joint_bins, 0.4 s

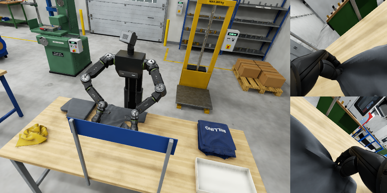R joints 67 31 -106 87 25 -65 104, 566 -157 47, 4 -2 -100, 94 -34 4, 1, tips 13 36 102, 18 49 105, 3 49 104, -11 45 102, -23 47 92. L joints 73 32 -105 75 35 -51 86, 636 187 83, 5 1 -100, -98 -21 -5, 0, tips 14 -38 102, 17 -50 105, 4 -48 105, -11 -43 102, -23 -45 92. Torso joints 841. Base. Camera 1512 402 1155, -80 -12 -58, -20 98 7

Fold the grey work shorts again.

133 138 126 153 112 118 132 0 128 128 128 128 128 128 128 128 128 128 128 128 128 128 128 142 149 125 167 116 115 135 0 128 128 128 128 128 128 128 128 128 128 128 128 128 128 128 128 128 128 128
